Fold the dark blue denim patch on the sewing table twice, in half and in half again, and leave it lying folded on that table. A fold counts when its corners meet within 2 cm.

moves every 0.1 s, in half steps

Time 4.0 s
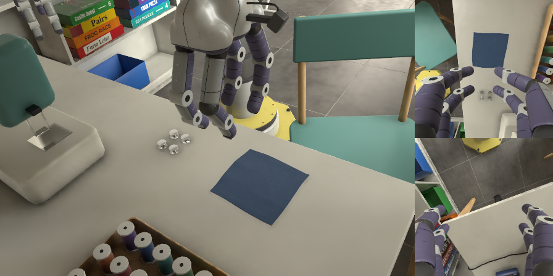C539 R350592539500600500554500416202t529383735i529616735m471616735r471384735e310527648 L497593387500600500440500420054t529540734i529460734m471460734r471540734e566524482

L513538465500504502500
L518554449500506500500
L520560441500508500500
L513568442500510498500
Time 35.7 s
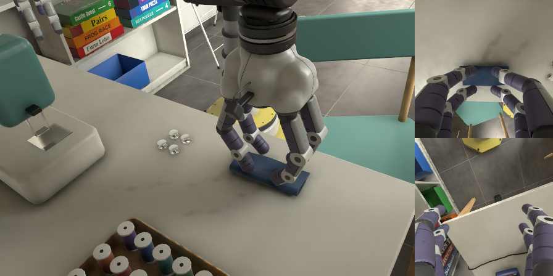C539 R350592538500600500554500416202t529383735i529616735m471616735r471384735e310528648 L515618379500600500418500558038t529532735i529468735m471468734r471532735e585541474

L493518495500494500500
L495518497500496500500
L498512498
Li500499500
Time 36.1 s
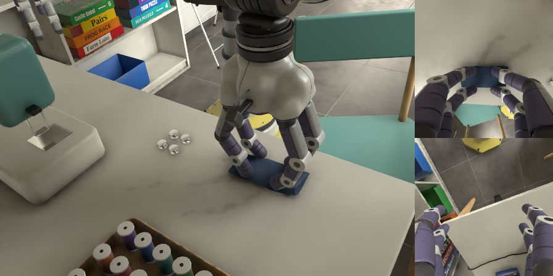C539 R350592539500600500554500416202t529383735i529616735m471616735r471384735e310528648 L514620378500600500417500555037t529532735i529469735m471468734r471532734e583542474

Lt501500500m500500501
L500506498500500500500
hold
L500504500
hold
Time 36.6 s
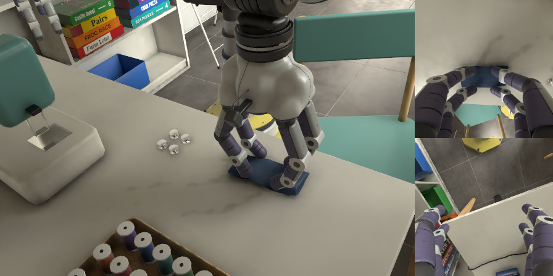C539 R350593538500600500554500416202t529383735i529616735m471616735r471384735e310528648 L514620378500600500417500555038t530532735i529468735m471468735r471532734e583542474

hold
L500502500
L500494500
L500488500t499500500
L500484498500498500500
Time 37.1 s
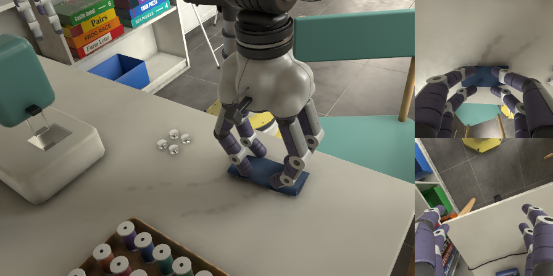C539 R350593538500600500554500416202t529383735i529616735m471616735r471384735e310528648 L514618378500600500417500555038t529532735i529468735m471468735r471532735e583542474

L501488496500496500500
L500496492500492500500
L500506492500492500500
L499514494500494500500
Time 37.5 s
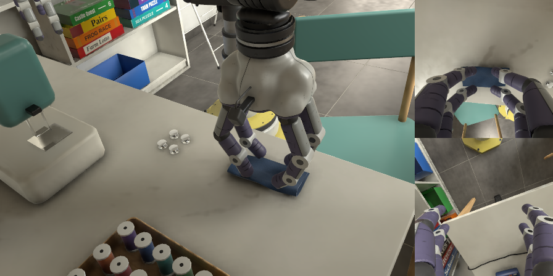C539 R350593538500600500554500416202t529383735i529616735m471616735r471384735e310528648 L514618377500600500414500551038t529532735i529468735m471468735r471532735e581542474

L500520498
L500522500
L500520500
L500518500
